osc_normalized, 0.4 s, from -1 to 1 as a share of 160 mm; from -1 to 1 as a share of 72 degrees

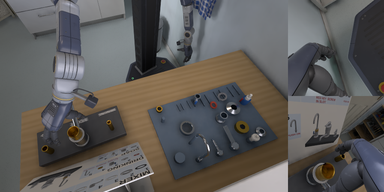R 448 -718 967, 0 0 -100, 30 -95 0, 96, tips 15 -10 123, 24 102 125, 6 104 125, -10 41 66, -22 39 60. L 82 239 436, -49 0 -87, -87 0 49, 96, tips 15 12 123, 21 -106 124, 4 -106 125, -13 -107 122, -28 -104 102. Base. Camera 745 -612 1505, -42 28 -86, 57 82 0

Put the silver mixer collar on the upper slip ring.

[0.118, 0.237, 0.331, -0.001, -0.001, 0.013, -0.57, 0.001, 0.017, 0.001, 0.000, -0.008, 0.002, 0.000, -0.023, 0.000, 0.000, 0.000, 0.000, 0.000, 0.000, 0.000, 0.000, 0.000, 0.000, 0.000, 0.000, 0.000, -1.00, 0.000, 0.000, 0.000, 0.000, 0.000, 0.000, 0.000, 0.000, 0.000, 0.000, 0.000, 0.000, 0.000, 0.000, 0.000, 0.000, 0.000, 0.000]
